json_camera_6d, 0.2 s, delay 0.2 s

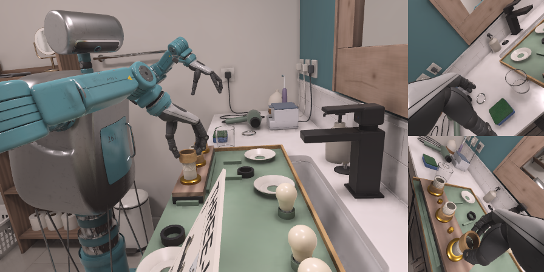R -44 40 710, 9 96 28, 92 -19 33, 40, tips 15 19 124, 24 75 125, 6 74 125. L 10 -194 1170, 9 96 28, -99 6 14, 96, tips 15 12 123, 21 -106 124, 4 -106 125. Base. Camera 368, -9 -96 -28
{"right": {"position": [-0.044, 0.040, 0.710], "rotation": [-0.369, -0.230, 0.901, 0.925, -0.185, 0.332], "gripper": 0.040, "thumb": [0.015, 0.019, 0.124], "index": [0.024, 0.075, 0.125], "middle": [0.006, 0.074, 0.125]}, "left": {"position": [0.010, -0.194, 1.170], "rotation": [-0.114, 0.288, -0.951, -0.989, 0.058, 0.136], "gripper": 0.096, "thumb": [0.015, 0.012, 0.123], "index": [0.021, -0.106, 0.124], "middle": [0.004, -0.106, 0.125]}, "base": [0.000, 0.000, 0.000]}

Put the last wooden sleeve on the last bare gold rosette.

{"right": {"position": [-0.041, 0.073, 0.720], "rotation": [-0.370, -0.229, 0.900, 0.925, -0.186, 0.332], "gripper": 0.026, "thumb": [0.016, 0.032, 0.122], "index": [0.023, 0.068, 0.124], "middle": [0.006, 0.067, 0.124]}, "left": {"position": [0.010, -0.194, 1.170], "rotation": [-0.114, 0.288, -0.951, -0.989, 0.058, 0.136], "gripper": 0.096, "thumb": [0.015, 0.012, 0.123], "index": [0.021, -0.106, 0.124], "middle": [0.004, -0.106, 0.125]}, "base": [0.000, 0.000, 0.000]}
